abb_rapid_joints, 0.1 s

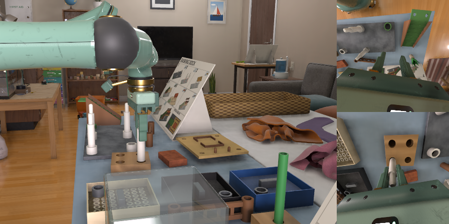R joints 106 19 -98 91 -119 99 -138, 524 -52 102, 0 0 -100, 0 100 0, 20. L joints 99 65 -65 92 145 -143 60, 517 416 230, 1 0 -100, 39 92 0, 40. Torso joints 221. Base. Camera 306 -917 360, 31 93 -21, 95 -32 0
T_ROB_R: MoveAbsJ [105.6,18.9,-97.8,91.3,-118.9,99.4,-138.4], vmax, fine, tool0;
T_ROB_R: g_MoveTo 19.9;
T_ROB_L: MoveAbsJ [98.5,64.7,-65.0,92.3,144.6,-142.6,59.8], vmax, fine, tool0;
T_ROB_L: g_MoveTo 39.7;
Set_torso [221.5];
Set_base [0.0,0.0,0.0];

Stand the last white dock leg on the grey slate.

T_ROB_R: MoveAbsJ [108.9,19.1,-97.0,91.5,-116.8,102.0,-140.0], vmax, fine, tool0;
T_ROB_R: g_MoveTo 0.3;
Set_base [0.1,-0.1,0.0];
